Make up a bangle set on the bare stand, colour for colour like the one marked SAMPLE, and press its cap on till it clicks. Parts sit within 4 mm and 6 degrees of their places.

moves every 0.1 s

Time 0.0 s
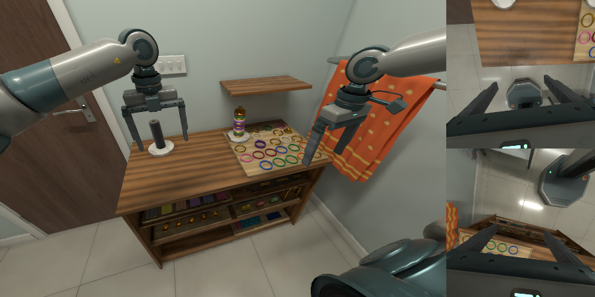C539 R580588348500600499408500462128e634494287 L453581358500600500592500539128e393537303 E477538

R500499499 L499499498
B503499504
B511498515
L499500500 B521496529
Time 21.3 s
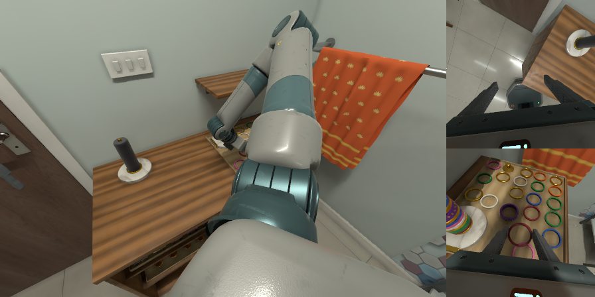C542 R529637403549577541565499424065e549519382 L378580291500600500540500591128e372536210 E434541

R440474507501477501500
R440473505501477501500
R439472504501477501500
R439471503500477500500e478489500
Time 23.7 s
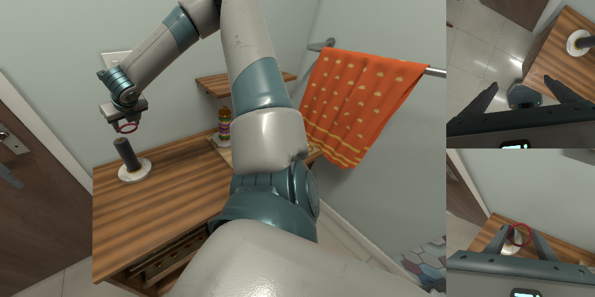C542 R403594387453577543567499574065e507498374 L378580291500600500540500591128e373536210 E434541

R468517484500485501500
R483520490500491501500
R494515495
hold
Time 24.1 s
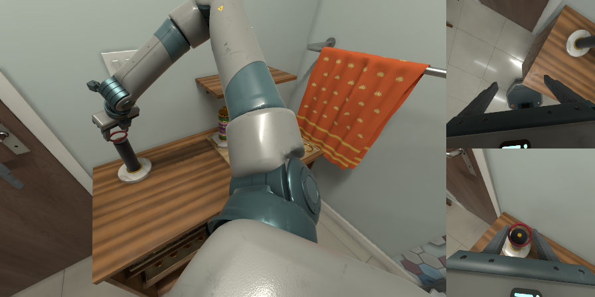C542 R395600383447576536556500583065e501502376 L378580291500600500540500591128e373536210 E434541

hold
hold
hold
R501505499
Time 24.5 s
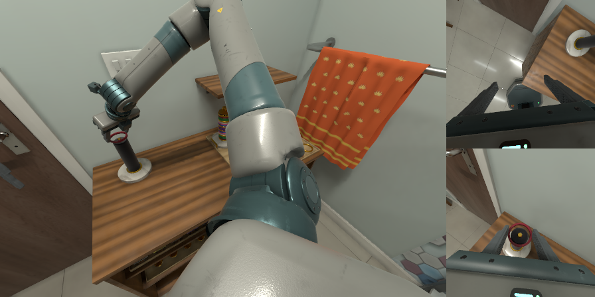C542 R395601383446576536556500583065e501503376 L378580291500600500540500591128e373536210 E434541

R501511499
R501517499
R500522499
R500535498e486527511
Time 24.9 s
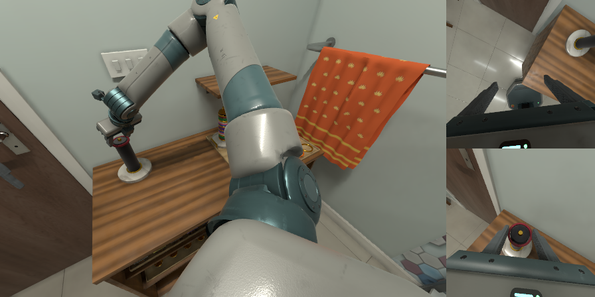C542 R394607383447576536556500583065e499506378 L378580291500600500540500591128e373536210 E434541

R501549498e482537514
R501560499e480545515
R501563499e478549513
R501561499e480547511
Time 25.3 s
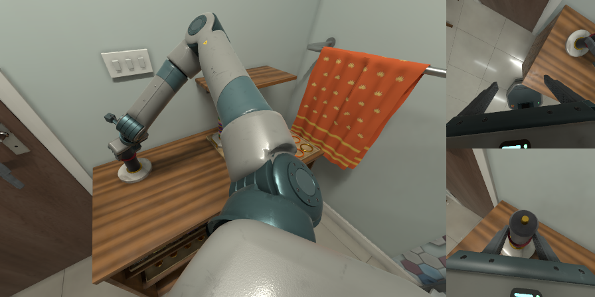C542 R395629383447577536556500583065e492520382 L378580291500600500540500591128e373536209 E434541

R501554498e482543508
R501540498e486533505
R501526498500499500523e488520501
R500512499
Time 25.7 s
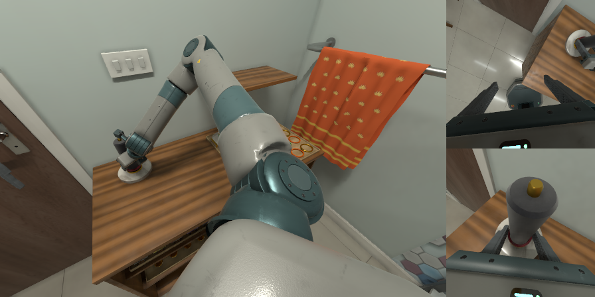C542 R395643383447577536556500583082e487532385 L378580291500600500540500591128e373536209 E434541

hold
hold
R501499499
hold
R501499499
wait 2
R511493492
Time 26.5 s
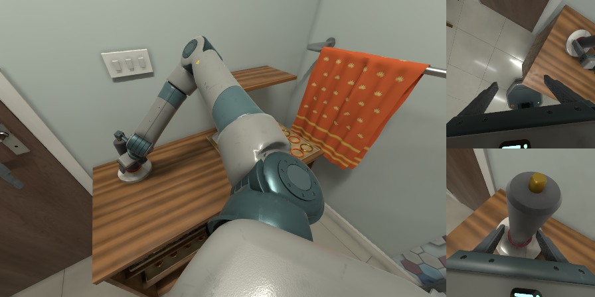C542 R395644383447577536555500583088e487533385 L378580291500600500540500591128e373536209 E434541

R523486484
R537478476e519480501
R546475475500501500500e525477501
R552476486500503500500
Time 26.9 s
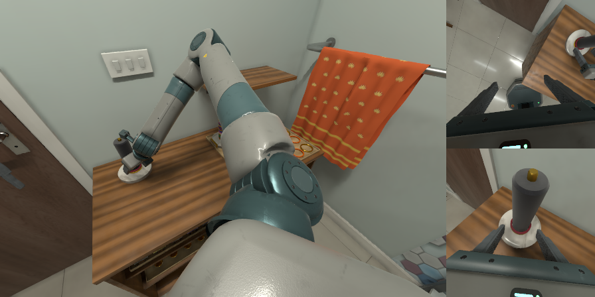C542 R405638376446576536555500583088e494528385 L378580291500600500540500591128e373536209 E434541

R556481502500505500500
R557486520500506500500
R557490531500507499492
R555493536500507499500e574512506
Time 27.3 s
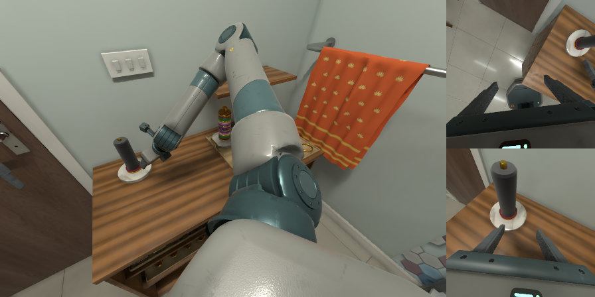C542 R425632380448576539561501580086e516526388 L378580291500600500540500591128e373536210 E434541

R553495536500507499500
R548497531500507500500e571527500
R541498525501506500500
R536499520501506500500e538507494
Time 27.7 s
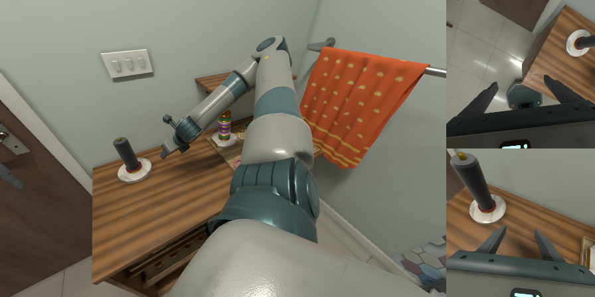C542 R442631392451577542566501575080e542534389 L378580291500600500540500591128e372536209 E434541

R537499520501506499500e523480491
R543498523501506499500e513462486
R549499525500507499500e515460484
R556500526500508499500
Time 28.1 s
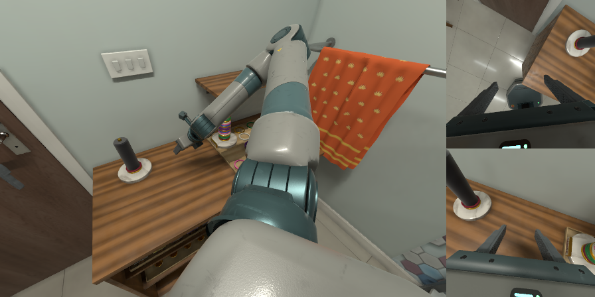C542 R456631400455576546571501570080e550524384 L378580291500600500540500591128e372536209 E434541

R560502526500508500500
R562504526500509500500
R563506524500509499500
R564507521500509499500
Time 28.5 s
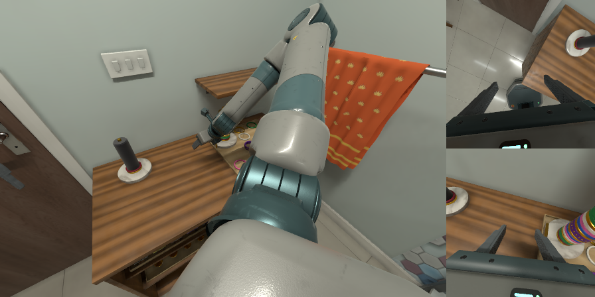C542 R477633409459576550578501562080e559515377 L378580291500600500540500591128e372536209 E434541

R565508519501509499500e520488485
R565509517501509499500e521493486
R565510515500509499500
R564511515500509499500
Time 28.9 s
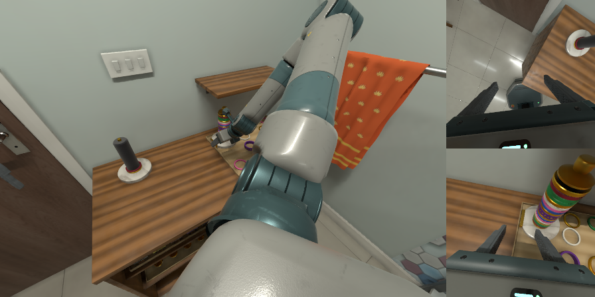C542 R500636416465576554584501554080e568512371 L378580291500600500540500591128e372536209 E434541

R564512516500509499500
R563511520500510499500
R561510525500510500500
R558508531500511500500
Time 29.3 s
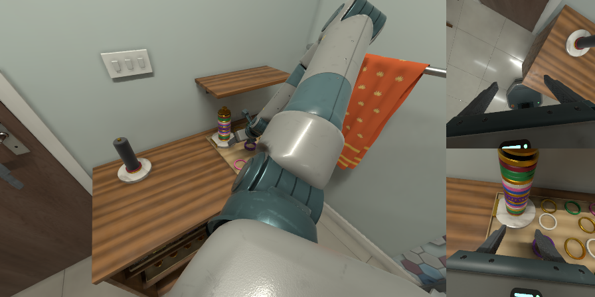C542 R522641423471577557590501544080e577513366 L378580291500600500540500591128e372536209 E434541

R554506538500512499500
R548503545500513499500
R542501550500513499500
R534498555501513500500
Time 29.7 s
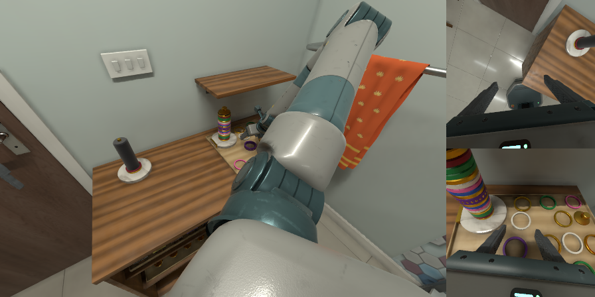C542 R540643438480577561595501530080e579516366 L377580291500600500540500591128e372536209 E434541

R527496559501513500500
R520494562501513500500
R514492562500513499500
R509491559500511499500
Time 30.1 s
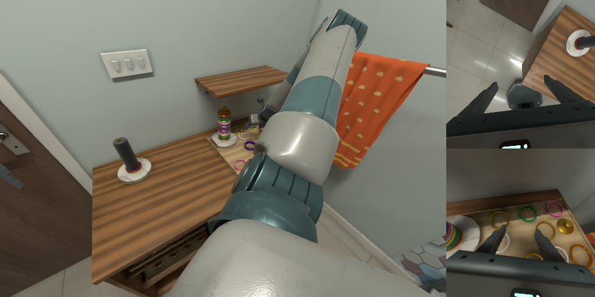C542 R548642460490577563599501515080e570518373 L377580291500600500540500591128e372536209 E434541

R504491555501510499500e462513524
R502498546501508500500
R501508535501507500500
R501511521
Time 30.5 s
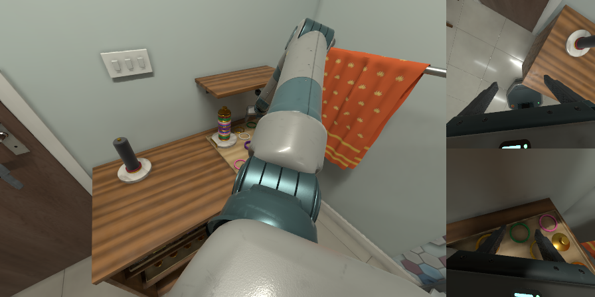C542 R550641478497577564600500504080e558523380 L378580291500600500540500591128e372536209 E434541

hold
hold
hold
hold
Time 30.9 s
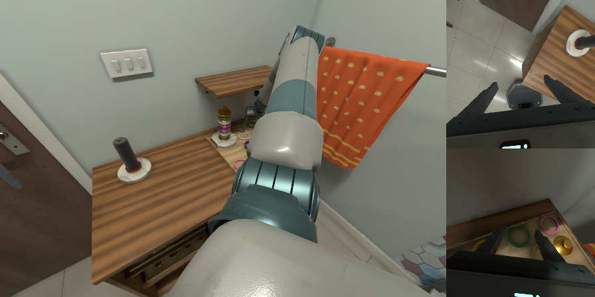C542 R550643480498577564600500502080e557526382 L378580291500600500540500591128e372536209 E434541

R501507499
R501514500
R502517499
R501513499
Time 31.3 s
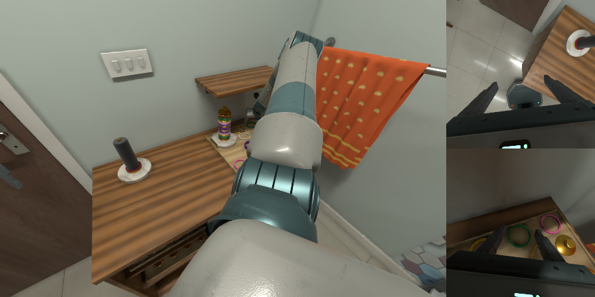C542 R550647481499577564600500502080e557530383 L378580291500600500540500591128e372536209 E434541

R501507498
hold
hold
R500499498500500500481
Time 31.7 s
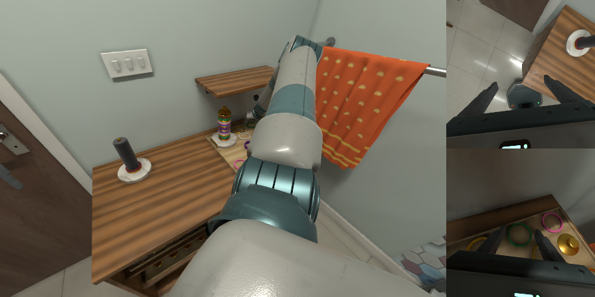C542 R550649481498577564600500502080e558531383 L378580291500600500540500591128e372536209 E434541

hold
hold
hold
R501496500
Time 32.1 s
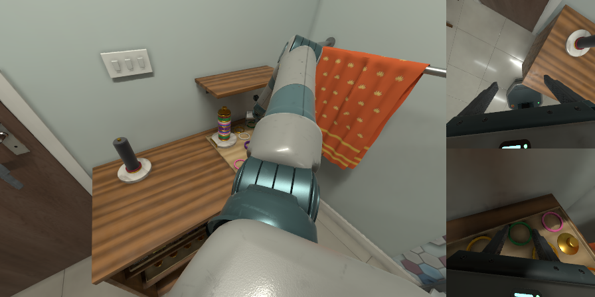C542 R550650480499577564600500502065e557531383 L378580291500600500540500591128e372536209 E434541

R500485497501500501495
R499473491501499500500
R495474475500496500500
R493484458500493500500
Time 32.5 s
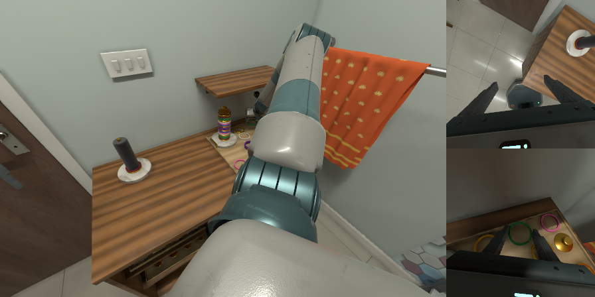C542 R549643475497577564600500505065e559525380 L378580291500600500540500591128e372536209 E434541

R490495445500491500500
R487499439500490501500
R483499436499489501500
R480497435499488500500
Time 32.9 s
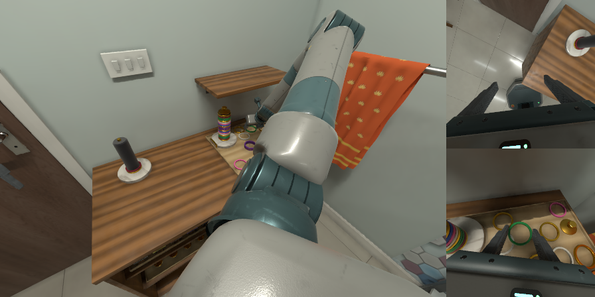C542 R543642455489576564598500517065e571519372 L378580291500600500540500591128e372536209 E434541

R475494436499487500500
R470492438500487500500
R465488442500487500500
R461485446500487500500
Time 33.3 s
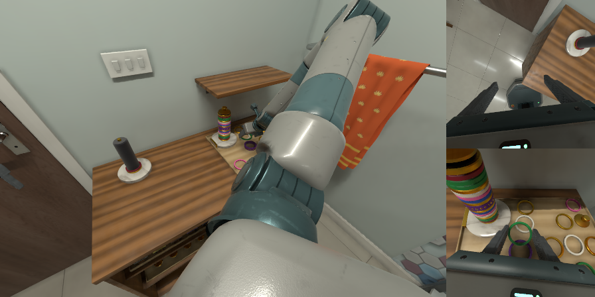C542 R532639433479576561595500532065e577513366 L378580291500600500540500591128e372536209 E434541

R455481452499487500500
R451478458499487500500
R447476465499488501500
R444473471500489501500e481482501
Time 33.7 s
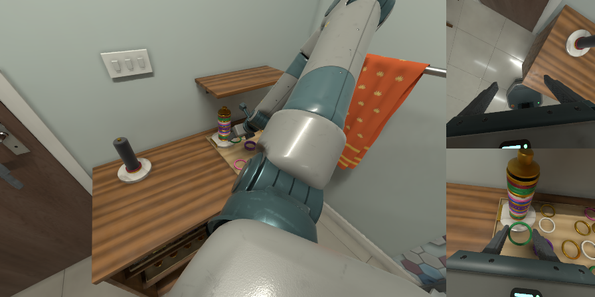C542 R515631419471577557589500546065e573506364 L378580291500600500540500591128e372536210 E434541

R442471477500490501500e476482503
R441470482500490500500
R441470485500490500500
R440470486500491501500
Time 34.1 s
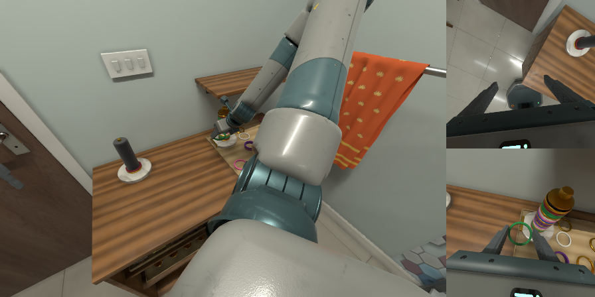C542 R493621414465577553583499556065e563498365 L378580291500600500540500591128e372536209 E434541

R439471486500491501500
R439472485500491501500
R439474484500492501500
R439476483500492501500
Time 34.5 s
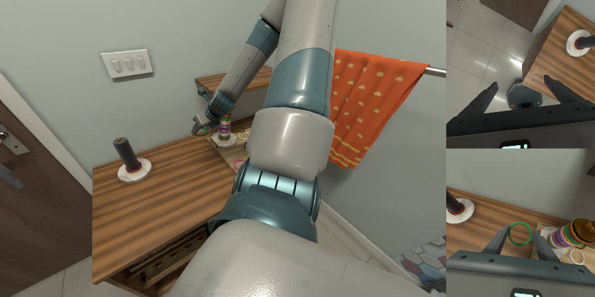C542 R472612409459577549577500564065e548490365 L378580291500600500540500591128e372536209 E434541

R438478481500492501500
R438479481500492501500
R438480480500492501500e455489496
R438481479500493501500e462496500
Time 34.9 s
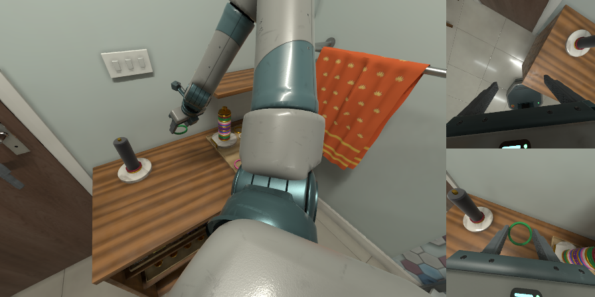C542 R449605403455577545571500571065e530483364 L378580291500600500540500591128e373536210 E434541

R438482478500493501500e468502504
R439483477500493501500e471506507
R439485477500493501500e471510509
R438486476500493501500e470513510
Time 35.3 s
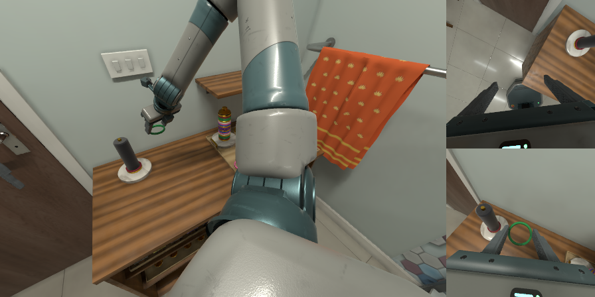C542 R427600395451577542565500576065e518484365 L378580291500600500540500591128e372536210 E434541

R438487476500493501500e469516512
R438488475500493501500e468519513
R440490475500494501500e468524515
R443494476500494501500e468529517
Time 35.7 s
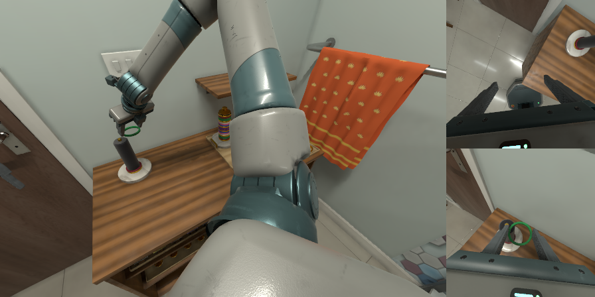C542 R405597387449577538559500581065e507489368 L378580291500600500540500591128e373536210 E434541

R455502481e474533519
R472512488500497501500e482536521
R487514495e491530518
hold
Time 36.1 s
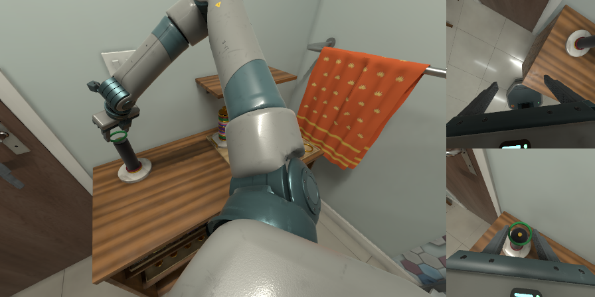C542 R395600383447577536556500583065e500500374 L378580291500600500540500591128e373536209 E434541

R500502499
hold
hold
hold
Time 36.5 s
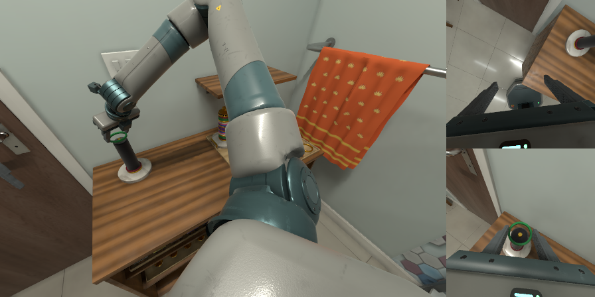C542 R395601383447577536556500583065e500502375 L378580291500600500540500591128e373536210 E434541

R502501499
R503503498
R503507498
R502510497
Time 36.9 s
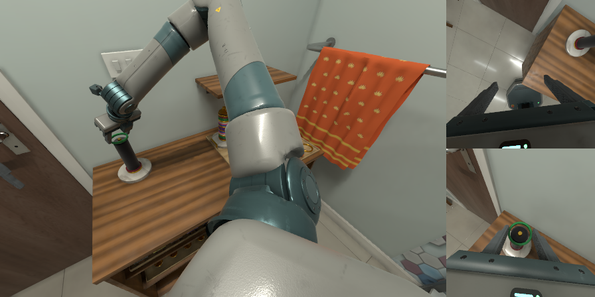C542 R395603383447577536556500583065e500502376 L378580291500600500540500591128e373536210 E434541

R501515498
R500522498
R500535499
R500547499e483537514
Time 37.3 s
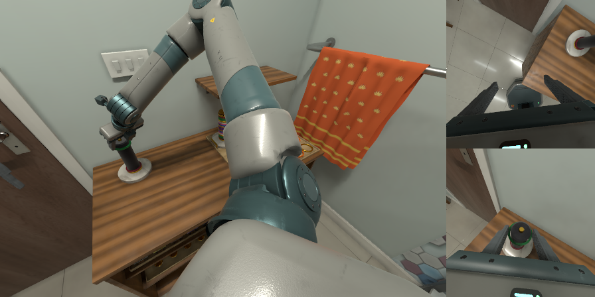C542 R395612382447577536556500583065e497507378 L378580291500600500540500591128e373536210 E434541

R501556499e481545516
R501559499e481548515
R501555498e481545511
R501549498e484540508
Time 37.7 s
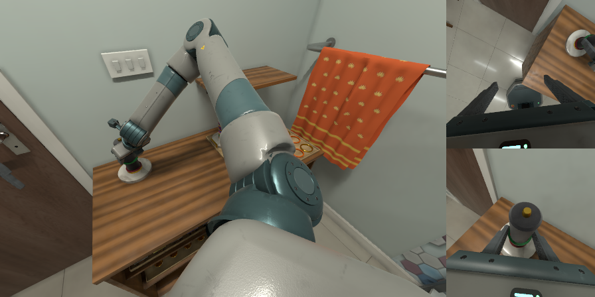C542 R395633382447577536556500583065e491523383 L378580291500600500540500591128e373536209 E434541

R501536498
R501524499500499500523
R500511499
hold
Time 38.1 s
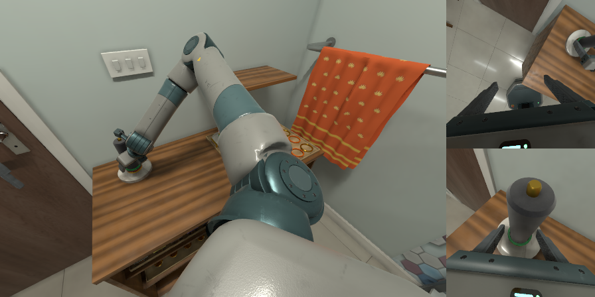C542 R395642382447577535556500583088e488531384 L378580291500600500540500591128e373536209 E434541

hold
hold
hold
R504484497
R507469495
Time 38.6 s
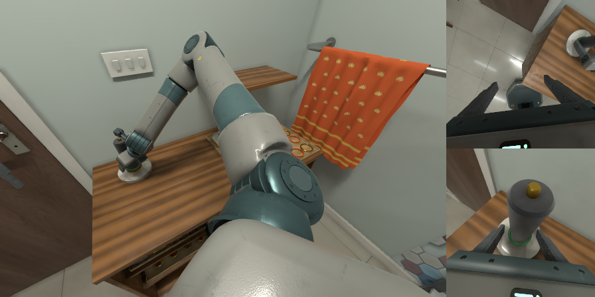C542 R396639382447577535555500583088e488530384 L378580291500600500540500591128e373536209 E434541

R509451493e518468496
R512442491
R513436491
R514435491e527456488
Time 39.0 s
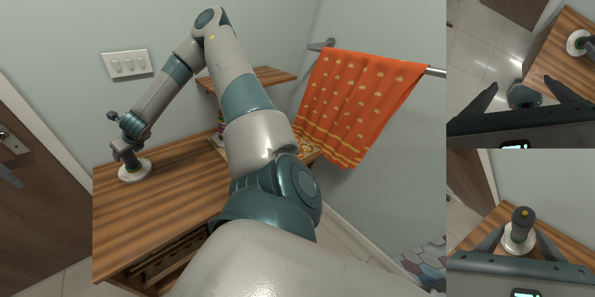C542 R400619380446577535555500583088e496517382 L378580291500600500540500591128e373536209 E434541

R519439494500501500500
R527449498500502500500
R538478506
R546507513500503499488
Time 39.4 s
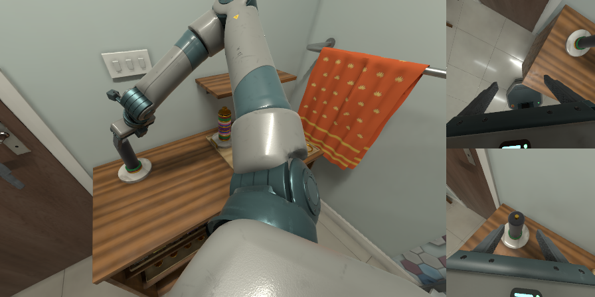C542 R410605380446576536557501582088e511507380 L378580291500600500540500591128e373536210 E434541

R551529518500503499500
R551536520500504500500e546543519
R552537520501504500500e550548517
R552535519501504500500e554550513
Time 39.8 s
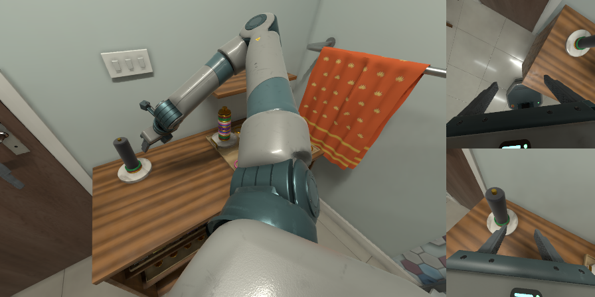C542 R428618387448576538560501580076e529520386 L378580291500600500540500591128e373536209 E434541

R550530518501504499500e553547507
R547527518500505499500e550541502
R545524517500505500500e539520496
R544522516500506500500e523493493
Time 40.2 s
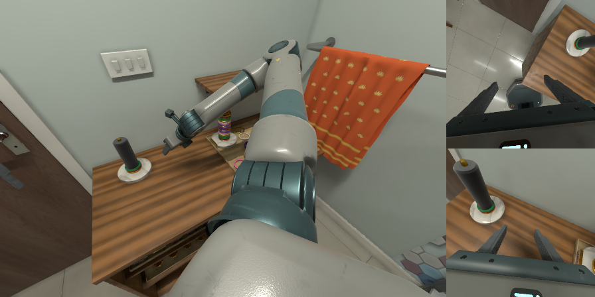C542 R444628393450576541564501577076e548535387 L378580291500600500540500591128e372536209 E434541

R546518516501507500500e514478491
R552517519501508499500
R558516521500510499500
R563513523500512499500
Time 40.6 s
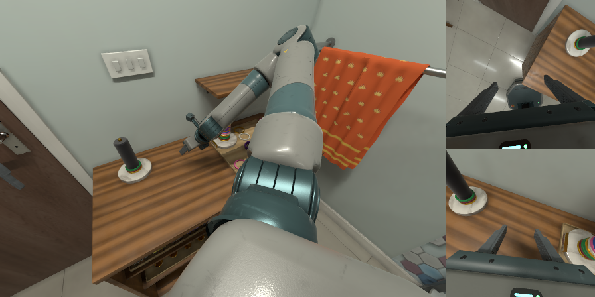C542 R463634401454576546572501570076e554527383 L378580291500600500540500591128e372536209 E434541

R566509524500513499500
R566504523500515499500
R566499523500516499500
R565492523500517499500
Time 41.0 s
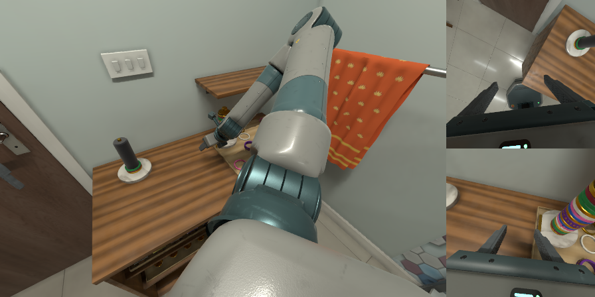C542 R486636409463577553583501556076e561518377 L378580291500600500540500591128e372536209 E434541

R566487523500518499500
R566484521500519499500
R567484518500520499500
R567486514500521499500
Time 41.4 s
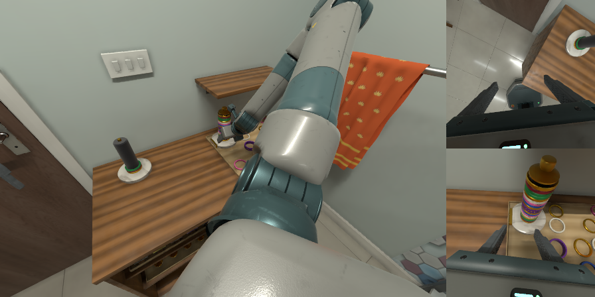C542 R509631417477577560593501535076e567507369 L378580291500600500540500591128e372536209 E434541

R569489510500521499500
R570492505501521500500e517488480
R571495501501521500500e518491481
R570499495500520499500e518494483
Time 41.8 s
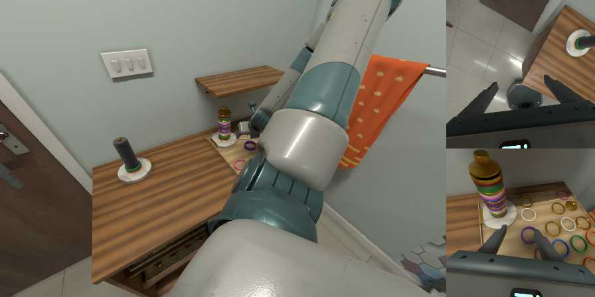C542 R534628419492576564599501510076e573501361 L378580291500600500540500591128e372536209 E434541

R570502491500520499500e516496486
R568506486500519499500e516500488
R568509483500519499500e517503489
R566512479500518499500
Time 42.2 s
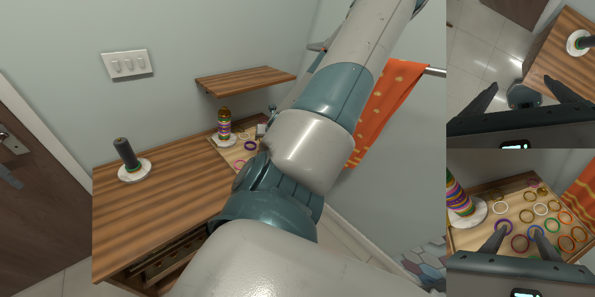C542 R558631414508577564599501487076e580501355 L378580291500600500540500591128e372536210 E434541

R564514477500518500500
R563516475500517500500
R560517474500517499500
R548520478499513499500
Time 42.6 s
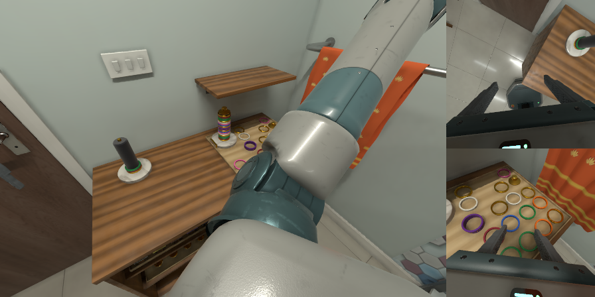C542 R580637406521576561594501467076e588504351 L377580291500600500540500591128e372536210 E434541

R533523485499509499500
R517518492500505500500e507518506
R507510496e504511504
Re501504502
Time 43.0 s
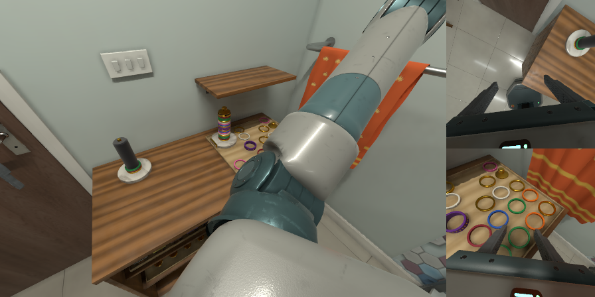C542 R586643403524577560592501462076e591510352 L377580291500600500540500591128e372536209 E434541

hold
hold
R500507499
R500514499
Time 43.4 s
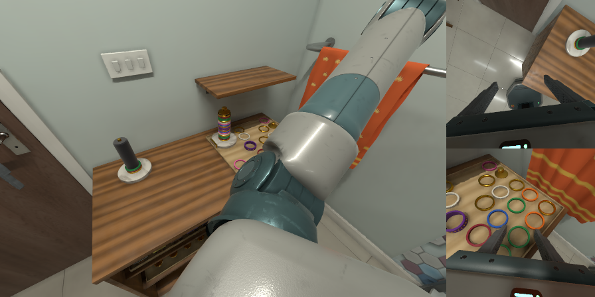C542 R586645403524577559592500461076e591510353 L377580291500600500540500591128e372536210 E434541

R500517499
R500514500
R500508499
R500503499
